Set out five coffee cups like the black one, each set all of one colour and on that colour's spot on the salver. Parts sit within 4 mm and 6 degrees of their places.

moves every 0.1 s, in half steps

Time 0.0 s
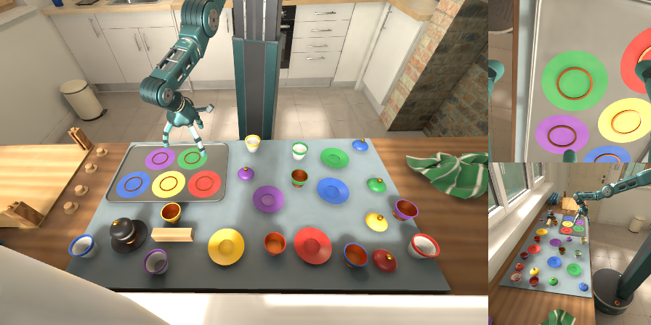C549 R445633394500600500466500406148t500416653i573542653m427542653e465550432

hold
B500500506
B501500520
B501500539
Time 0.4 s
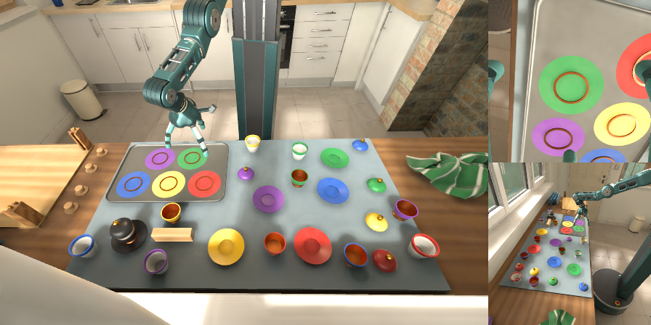C549 R449633392500600500469500405148t500416653i573542653m427542653e467550431

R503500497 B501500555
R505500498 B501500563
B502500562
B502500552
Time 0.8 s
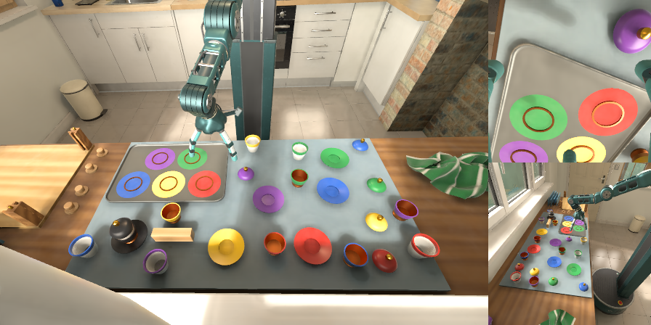C549 R471633384500600500486500401148t500416653i573542653m427542653e481550426

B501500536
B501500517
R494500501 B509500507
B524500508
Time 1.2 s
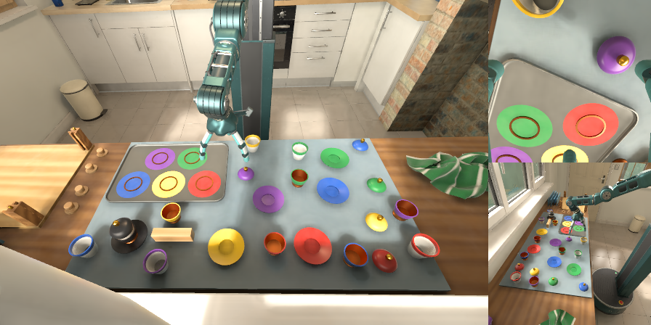C549 R478633382500600500491500400148t500416653i573542653m427542653e487550424

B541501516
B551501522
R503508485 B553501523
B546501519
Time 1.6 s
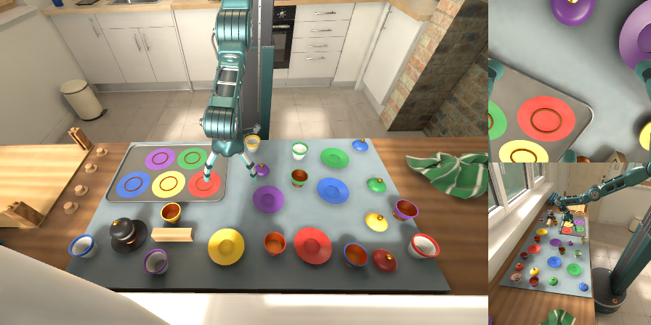C549 R483633361500600500496500400148t500416653i573542653m427542653e490550404

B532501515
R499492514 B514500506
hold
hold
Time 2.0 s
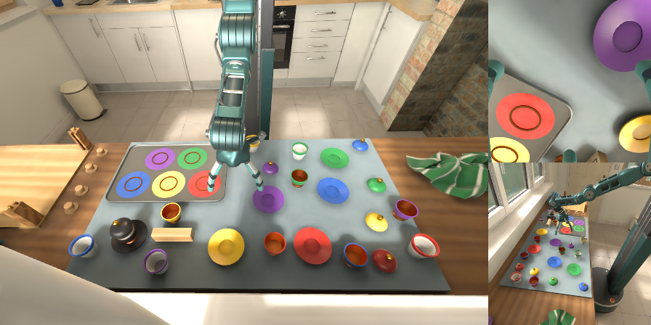C549 R487633353500600500499500400148t500416653i573542653m427542653e493550396

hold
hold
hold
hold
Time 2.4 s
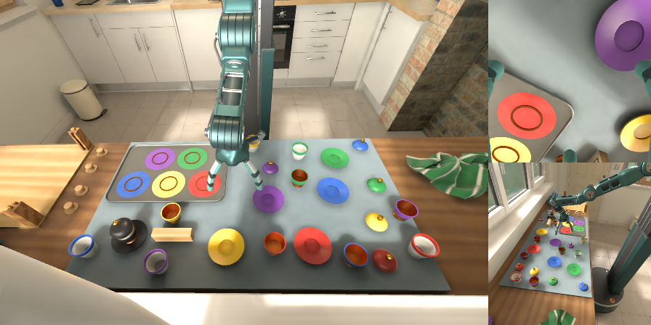C549 R486633352500600500499500400148t500416653i573542653m427542653e493550396

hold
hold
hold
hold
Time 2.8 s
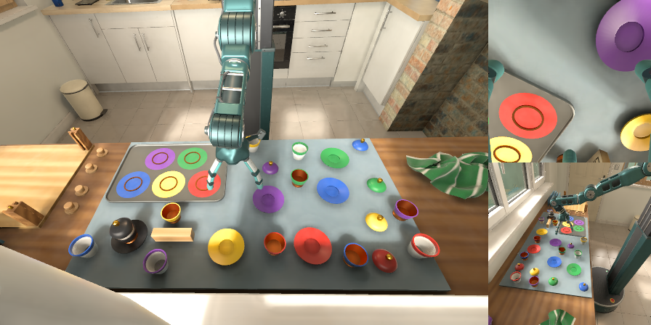C549 R486632353500600500499500400148t500416653i573542653m427542653e493550396

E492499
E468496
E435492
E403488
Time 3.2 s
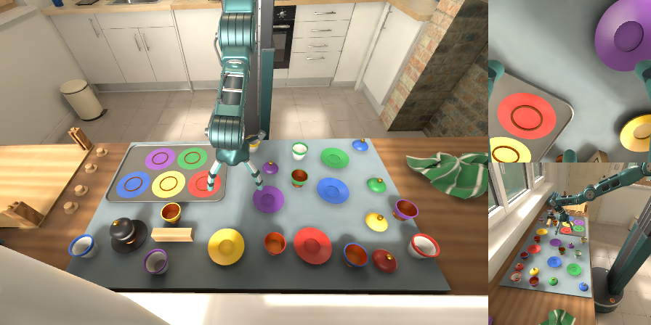C549 R486633353500600500499500400148t500416653i573542653m427542653e493550396

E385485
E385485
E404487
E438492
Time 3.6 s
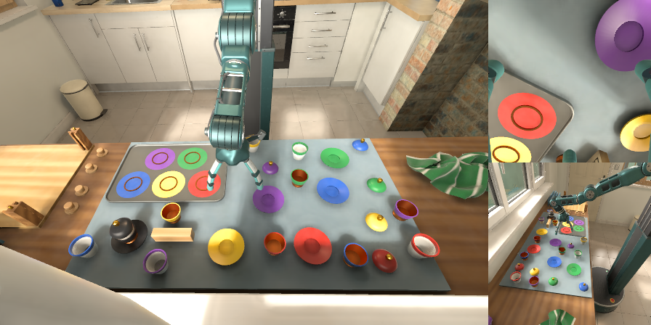C549 R486633353500600500499500400148t500416653i573542653m427542653e493550396

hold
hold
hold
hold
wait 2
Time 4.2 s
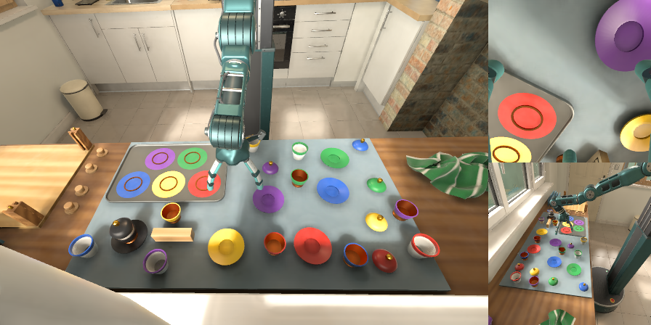C549 R486633353500600500499500400148t500416653i573542653m427542653e493550396

R504500498500508500500
R508500496498516502500t500501500i499500500m501500500
R514498494498524502500t500504501i494497502m506497502
R518498496498530502500t500502500i499499500m501499500
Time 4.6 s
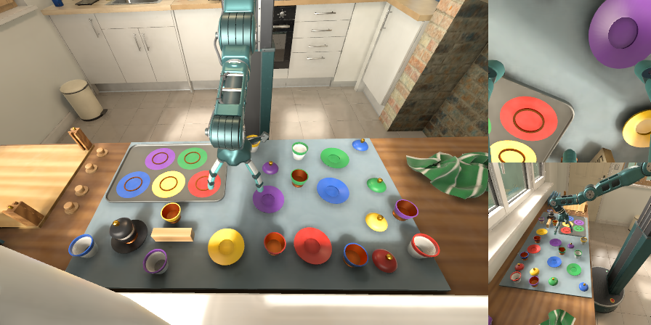C549 R488633352499600499489499401148t500417653i572541653m428541653e493550396

R520498493498534502500t500504501i495497502m505497502
R522500495500536502500t500499499i502501499m498501499
R524496493500536502500t500503501i496498501m504498501
R526496495500536502500t500500499i501501499m499501499
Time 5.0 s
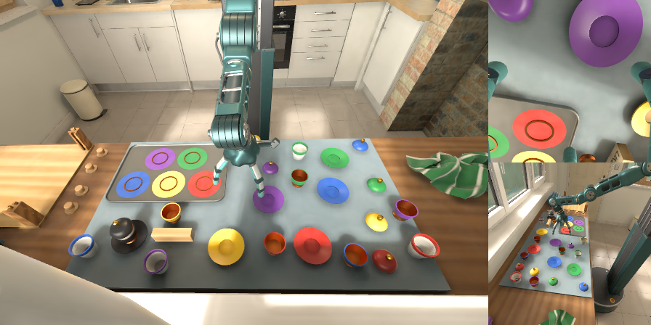C549 R492632351497600499467498405144t500419653i569540654m431540654e494551396

R530498499502538502500t500503501i497498501m503498501
R532496501504538500500t500507501i491495502m509495502
R536496503506536500500t500501500i501500500m499500500
R540496505506536500500t500505501i495497501m505497501
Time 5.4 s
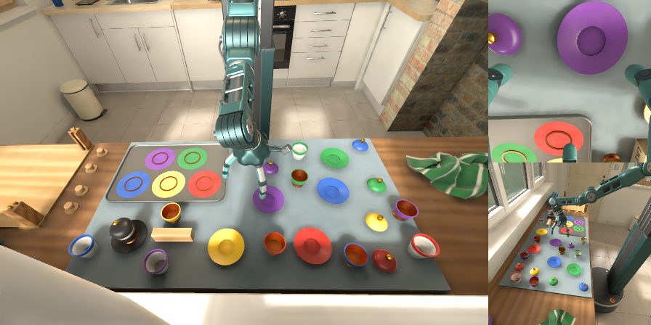C549 R498632351496600502444499417133t500424654i564537655m436537655e495553398

R546494507506536500500t500497499i504502498m496502498
R552494511506536500500t500503500i497498500m503498500
R565494518508536500500t500513501i484491502m516491502
R577494526510536498500t500503499i500500498m500500498
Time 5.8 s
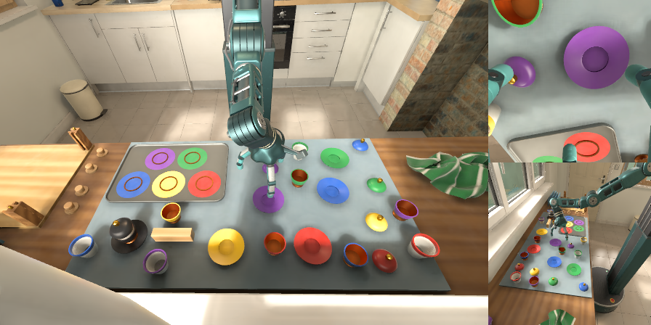C549 R510630354497600509422503437127t500428654i562536655m438536655e499558402

R587494534508530498500i502501498m498501498
R593494541504522498500t500500499i502501499m498501499
R597496549500512498500t500498499i502501498m498501498
R597498553494504498500t500503500i497498500m503498500
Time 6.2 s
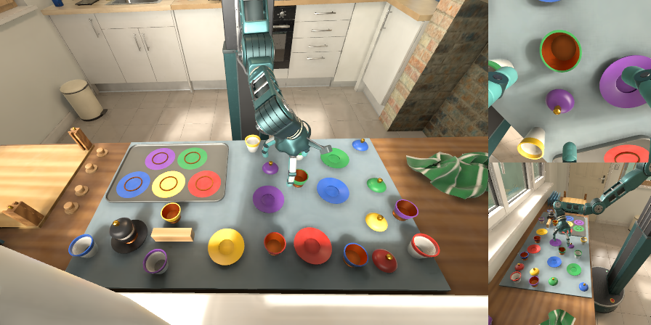C549 R526629361500599512413506450124t500430653i561535654m439535654e506568412

R596500555490494498500t500514501i483490501m517490501
R596504555486484498500t500504500i498499500m502499500
R593508549486474498500t500507500i492496500m508496500
R593514543486468498500t500495499i507504498m493504498
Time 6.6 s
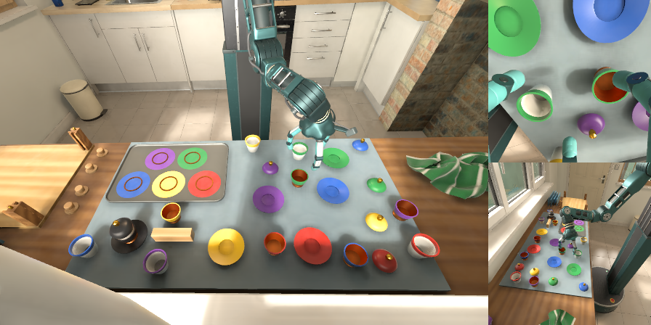C549 R548630373500600503418502442108t500437653i553531654m447531654e514575424

R591518536488466498500
R587522532492466498500
R583522528498466500500
R577520524502468500500
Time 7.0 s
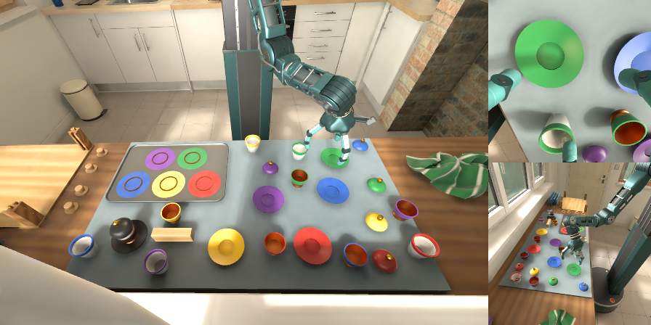C549 R564633380500600497432498426116t500434653i557533652m443533652e523574426

R563516518504474500500
R544512515504482500500
R524506509504490500500
hold
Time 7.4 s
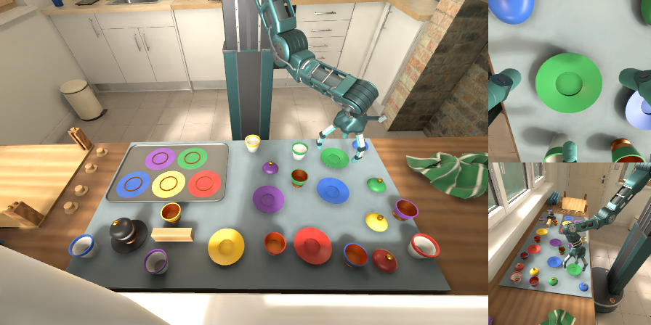C549 R576637384499600500446500416117t500434653i558533652m442533652e530570423

hold
hold
hold
hold
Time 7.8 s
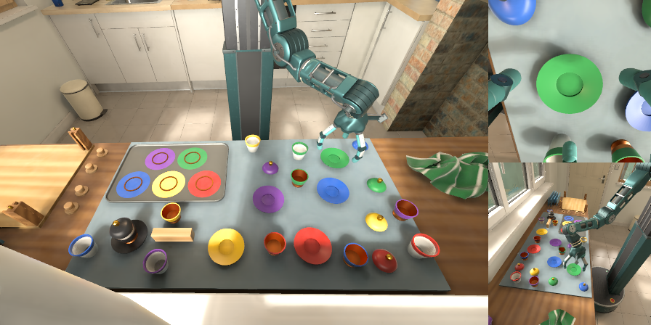C549 R576637384500600500446500416117t500434653i558533652m442533652e530569423

R498514500
R496528500
R494542500
R496548498
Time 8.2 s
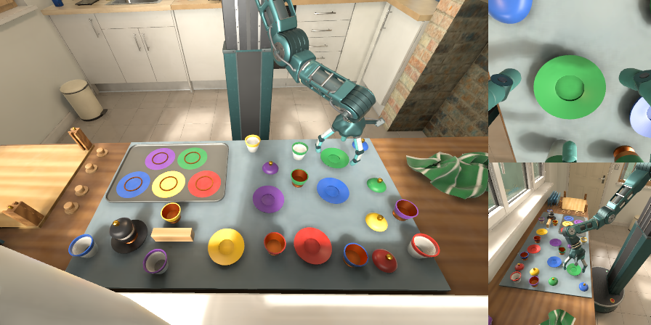C549 R576640384500600500446500416117t500434653i558533652m442533652e530569422

R498544498
R500534498t500502500i498499500m502499500
R500522500
R502512500i498499500m502499500
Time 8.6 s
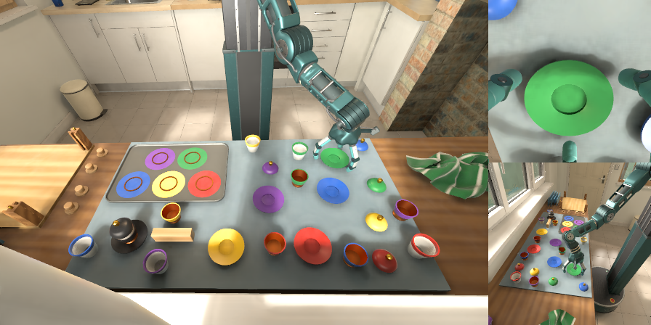C549 R575649384500600500446500416114t500435653i557533652m443533652e532566419

hold
hold
hold
Rt500503500i496498500m504498500
hold
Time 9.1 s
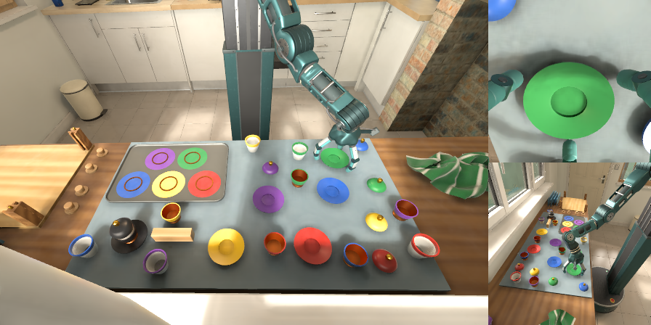C549 R575650384500600500446500416110t500437653i555532652m445532652e532566419

Rt500503500
Rt500498500
Rt500502500i494496500m506497500
Rt500500499i499500500m501500500
Rt500502500i497498500m503498500
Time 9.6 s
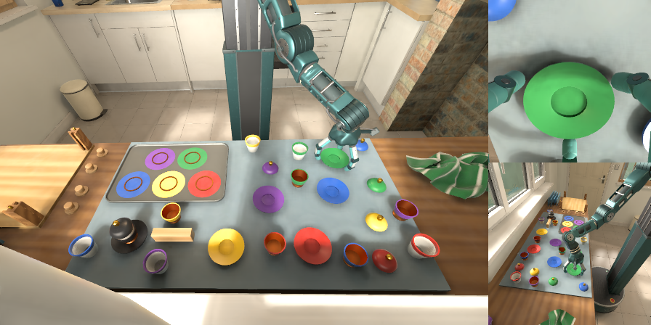C549 R575650384500600500446500416101t500439652i550529652m450529652e532566419

Rt500501500i502501500m498501500
Rt500505500i496498500m504498500
Rt500505500
Rt500505500
Rt500500501i499499500m502499500
Rt500503500i494496500m506496500
Rt500506500i490494500m510494500
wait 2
Rt500507500
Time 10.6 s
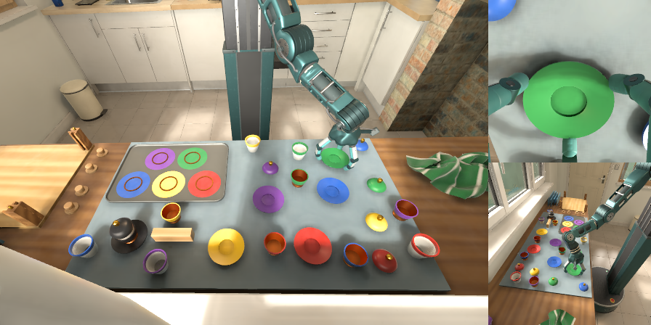C549 R575650384500600500446500416095t500443653i547527653m453527652e532566419

hold
Ri492495500
R498488500
R498468500
R486444498500504500500
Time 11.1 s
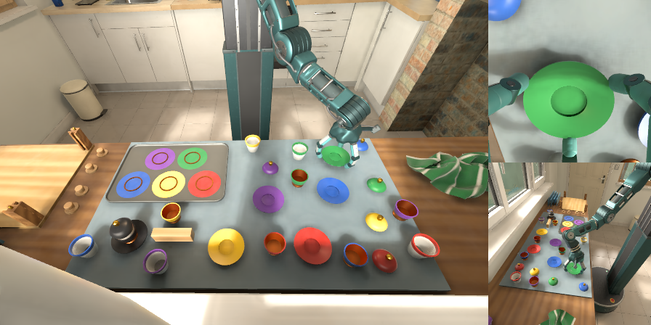C549 R575647384500600500446500416095t500443653i547527653m453527653e531567420

R468428493500512500500
R442430490500520500500
R420446486500530500500
R408466487500536500500
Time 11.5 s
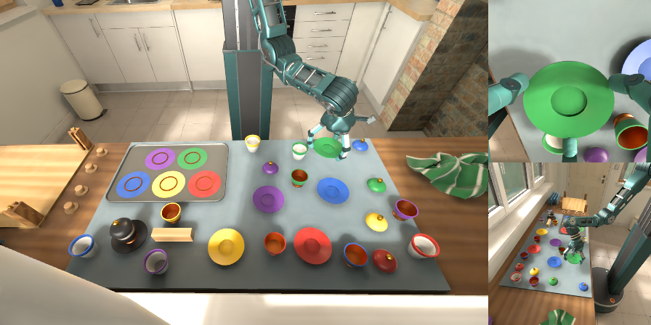C549 R562633381500600500433500426095t500443653i547527653m453527653e522574426

R406484487500538500500
R410496488500538500500
R416502490500538502500
R420504492500538502500
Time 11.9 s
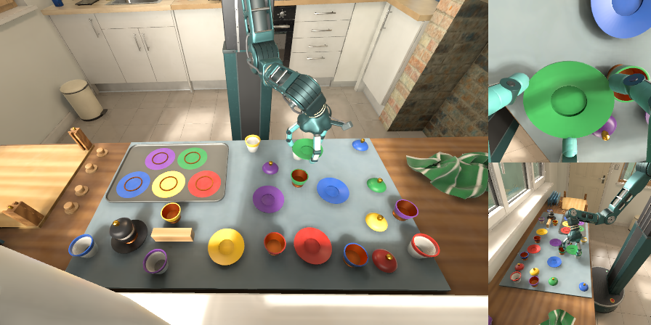C549 R544632378500600500415500447095t500443653i547527653m453527653e511580432

R422504494500538502500
R424504496500538500500
R426504498500538500500
R428506498500540500500i492494499m508494499
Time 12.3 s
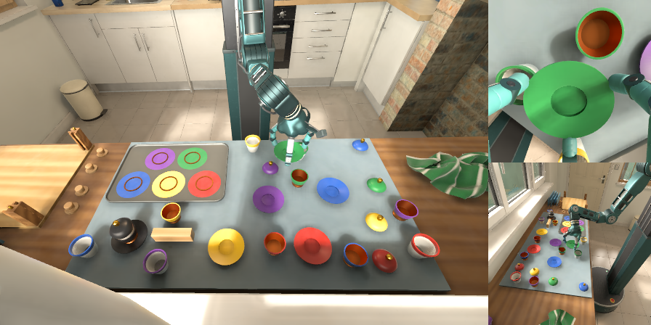C549 R529633377501600500404501472095t500443653i547527653m453527653e504582437

R428504500500538502500
R430504500500538502500
R430504502500538502500i492494500m508494500
R432504502500538500500i492494500m508494500
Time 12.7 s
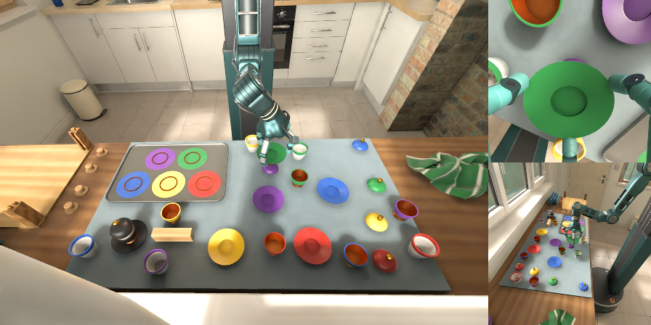C549 R514634377500600500400500499095t500443653i547527653m453527652e500584442

R432504504500538500500i492494500m508494500
R432504506500538500500i492494499m508494499
R432504508500538502500i492494499m508494499
R434504508500538502500i492494499m508494499
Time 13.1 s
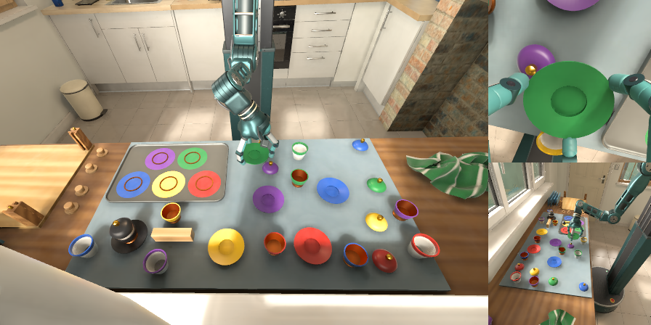C549 R502634378501600500403501523094t500443653i547527653m453527652e496585447

R434502508500538502500i492494500m508494500
R432502510500538500500i492494500m508494500
R432504512500538500500i492494500m508494500
R432504512500538502500i492493499m508494499
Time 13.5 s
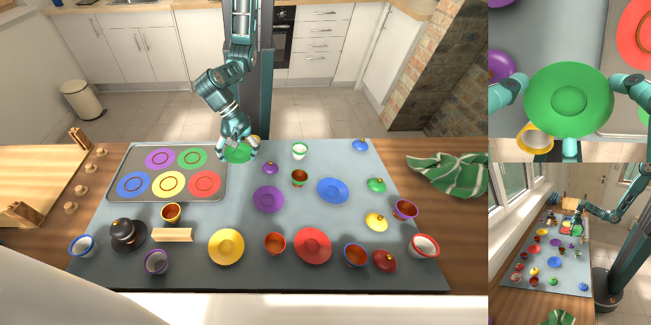C549 R486635380501600500414501552095t500443653i547527653m453527653e494586450

R432504512500538502500i492493499m508494499
R432504514500538502500i492493499m508494499
R430504516500538502500i493493500m508494500
R430504516500538502500i493493500m508494500
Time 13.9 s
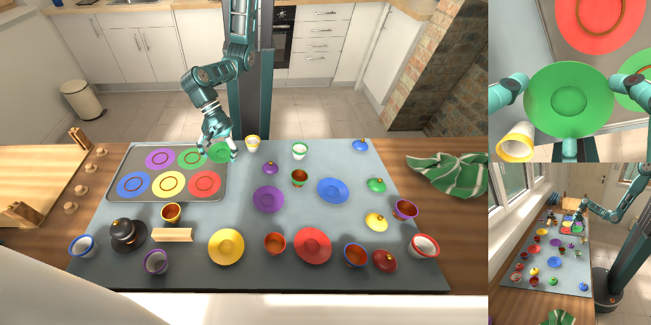C549 R474636383500600500429500571094t500443653i547527653m453527652e492586452

R428504518500538500500i493493500m507494500
R427506520500538500500i492493499m508494499
R425506522500538502500i493493499m508494499
R425510524500538502500i493493499m508494499
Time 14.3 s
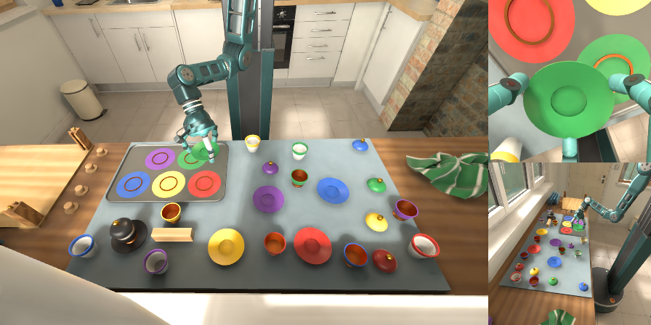C549 R456637387500600500454500589094t500443653i547527653m453527652e490586454

R425514526500536502500i493493500m507494500
R435520524500530500500i493493500m507494500
R450524517500522500500i493493500m507494500
R468520511500514502500i493493499m507494499
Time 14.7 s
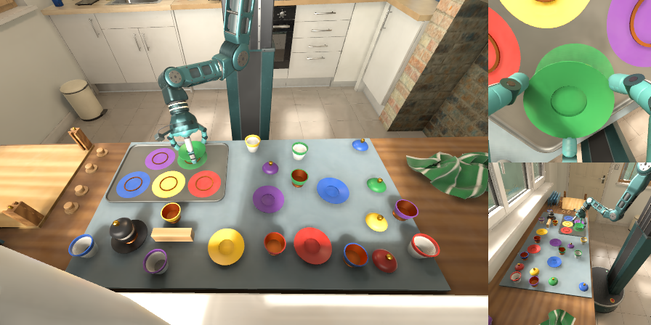C549 R444642391501600500472500596095t500443653i547527653m452527652e487586454

R486510504i493493499m507494499
Ri493493499m507494499
Ri493493500m507494500
Ri493493500m507494500
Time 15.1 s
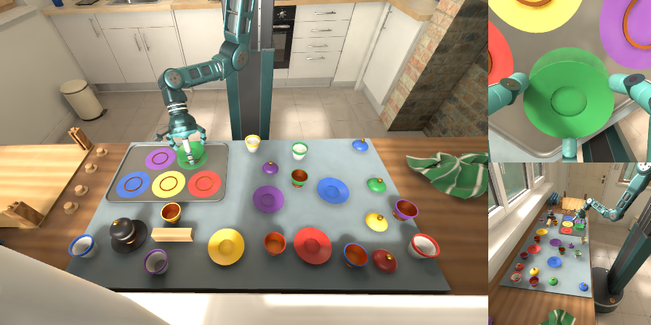C549 R443643391500600500474500596095t500443653i547527653m452527652e487586454

R500502500i493493500m507494500
R498510498i493493500m507493500
R498518498i493493499m507493500
R500522500i493493499m507493500
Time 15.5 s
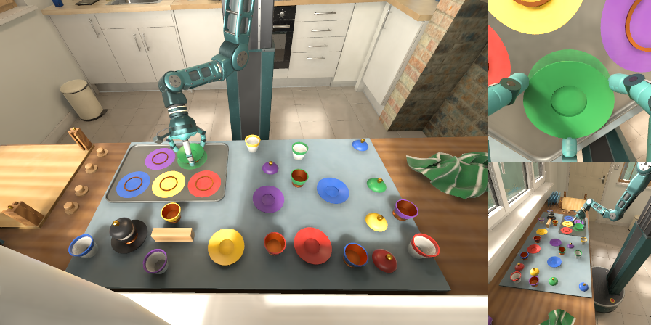C549 R443645391500600500474500596095t500443653i547527653m452527652e486586454

R500520500i493493499m507494500
R500516500i493493500m507493500
R500510500i493493500m507493500
R500508500i493493500m507493500
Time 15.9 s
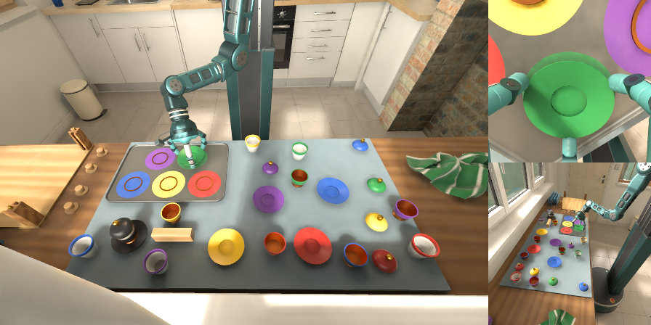C549 R443648391500600500474500596095t500443653i547527653m452527653e486586453

Rt500503500i496496500m504497500
Rt500499500i500500499m500500499
Ri501500500m499501500
Rt500498500i501501500m498501500
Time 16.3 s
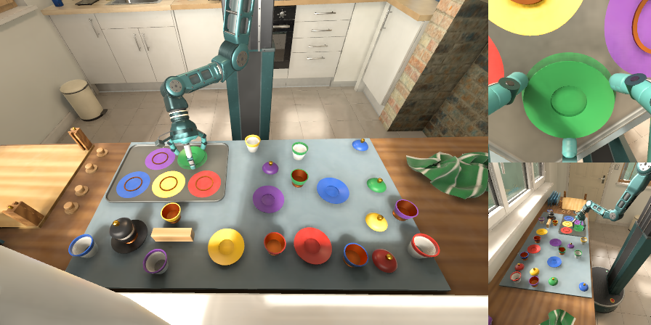C549 R443649391500600500474500596098t500441653i549528652m451528652e486586453

Rt500498500i502501500m498501500
Rt500497500i502501500m498501500
Rt500495500i506504500m494503500
hold
hold
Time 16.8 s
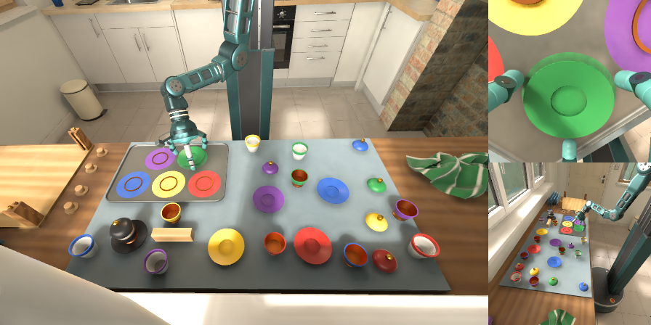C549 R443649391500600500474500596109t500436653i554531653m446531653e486586453

hold
hold
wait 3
R504482498
R510464494500496500500
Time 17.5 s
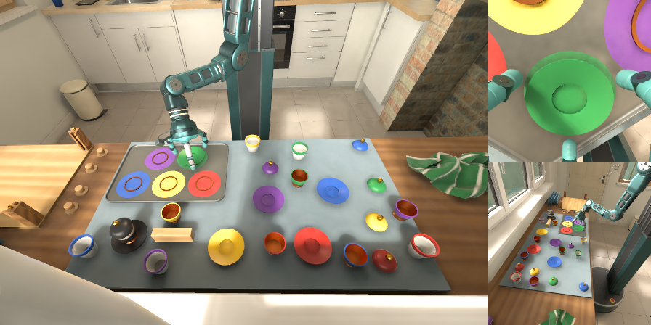C549 R443646391500600500473500596111t500436653i555532653m445532653e486586454

R529456479500488500500
R551462463500480500500t500499500i501501500m499501500
R573470446500474498500
R586478436500468498500i502501500m498501500
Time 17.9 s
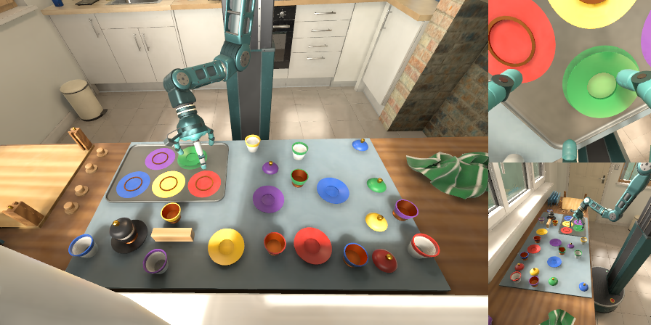C549 R452640384500600500462500592112t500435653i556532653m444532653e488586452

R592486431500466500500t500499500
R592490429500466500500t500498500i502501500
R594492429500468498500
R594492431500470498500
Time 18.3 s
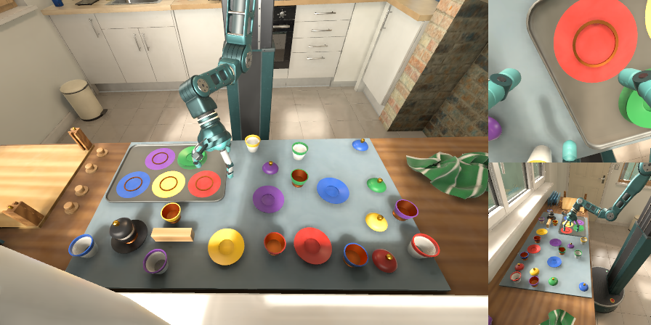C549 R474637369500600500439499579116t500433653i557533653m443533653e490584444

R592492431500472498500
R592492431498472500500
R594494431498472498500
R592494433500474498500
